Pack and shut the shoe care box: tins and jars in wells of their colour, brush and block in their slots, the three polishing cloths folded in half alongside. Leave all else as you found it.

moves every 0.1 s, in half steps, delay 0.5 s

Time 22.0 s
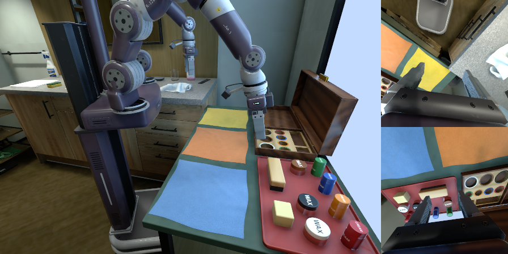C527 R556574381521598495526499597065e495469392 L498547508500600501479499598094e442450496

R496498495 B500500503
hold
R498498499
hold
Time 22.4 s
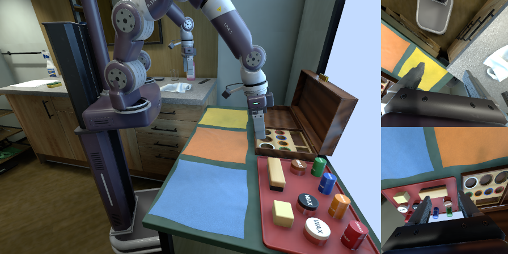C527 R556574381520598495526500597065e496468393 L496547510500600501476499597094e441450496

hold
hold
hold
hold
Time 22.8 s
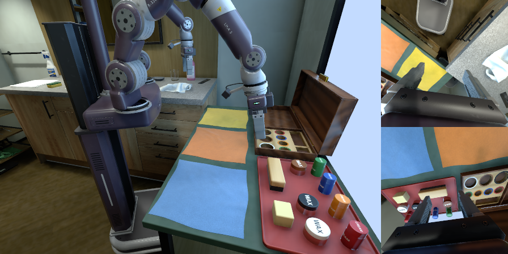C527 R556574381520598495525500597065e496468393 L495547510500600501476499597094e441450496

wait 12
E495500
E480500
E455500
E425500
E396500
E371500
E351500
E338500
E331500
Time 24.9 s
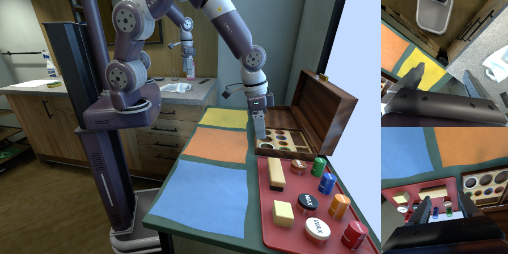C527 R556574381520598495525500597065e496468393 L495547510500600501476499597094e441450496

E332500
E340500
E355500
E375500
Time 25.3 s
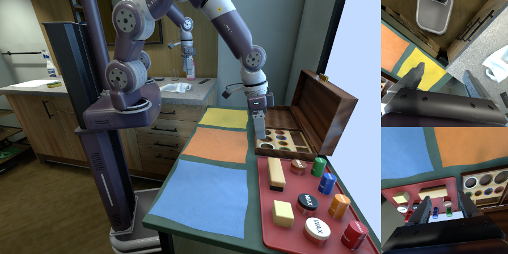C527 R556574381520598495525500597065e496468393 L495547510500600501476499597094e441450496

E402500
E433500
hold
hold
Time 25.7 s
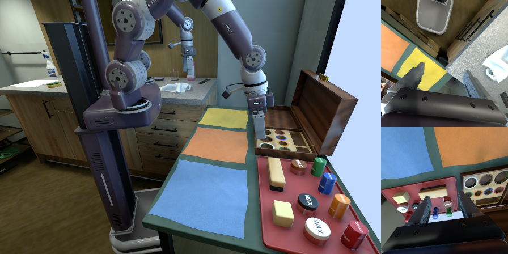C527 R556574381520598495525500597065e496468393 L495547510500600501476499597094e441450496

hold
hold
hold
hold
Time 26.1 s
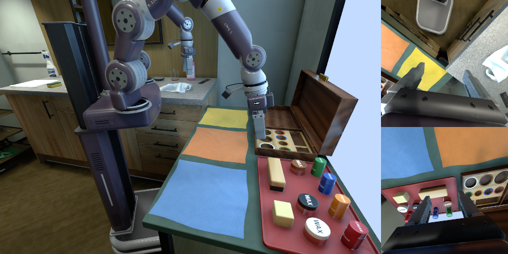C527 R556574381520598495525500597065e496468393 L495547510500600501476499597094e441450496

hold
R500498502
R503498505 B498499500
R506498508 B495497500
R510498510 B493495500
R511498513 B491494500
R517498514 B489494500
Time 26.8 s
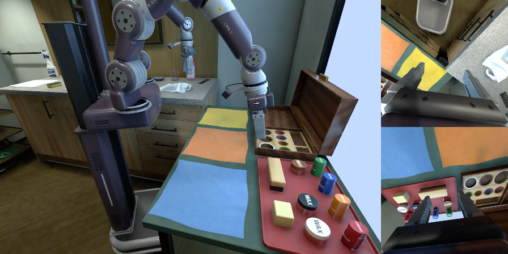C527 R556574381520598495525500597065e496468393 L495547510500600501476499597094e441450496

R521498517 B488493500
R520498519 B487493499
R518498519 B488493499
R517498516 B489493500
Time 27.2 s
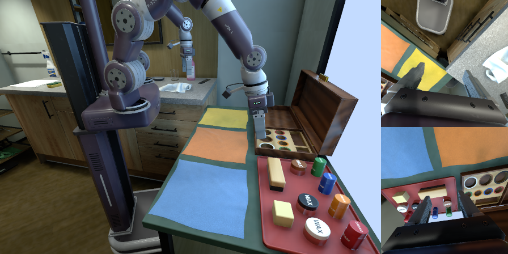C527 R556574381520598495525500597065e496469392 L494547509500600500476500597094e439450495

R515498514 B490494500
R514498511 B492496500
R506498508 B495497500
hold
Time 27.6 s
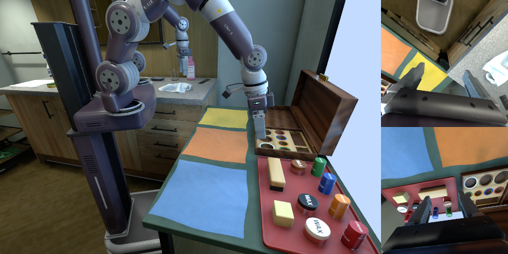C527 R556574381520598495525500597065e494471390 L489547505500600501476499597094e435450491

hold
B500500501
R497498497 B500500502
R493498494500502500500 B500500503
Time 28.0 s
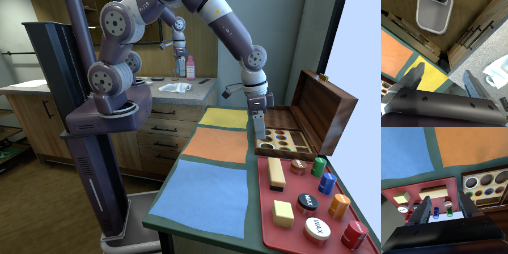C527 R556574381520598495526500597065e492472389 L486547502500600501476499597094e431450488

R494498492 B500500504
R494498490500502500500 B500500505
R495498488500502500500 B500500506
R493498486500502500500 B500500507
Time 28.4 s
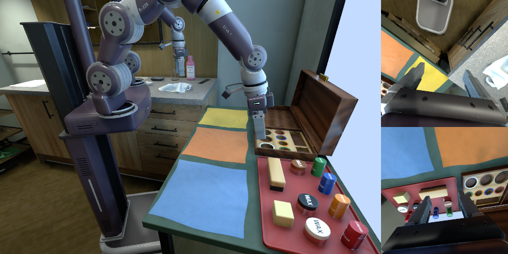C527 R556574381520598495525500597065e492472388 L485547502500600501476499597094e430450488

R491498485500504500500 B500500508
R490498483 B500500509
R490498481500504500500 B500500509
R489498480500504500500 B500500510
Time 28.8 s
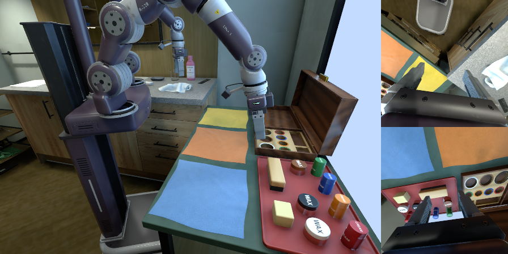C527 R556574381520598495526500597065e492472388 L484547503500600501475499597094e430450488

R489498478500504500500 B500500511
R488496476498506499500 B500500512
R489496474498506499500 B500500513
R487498473500506500500 B500500514
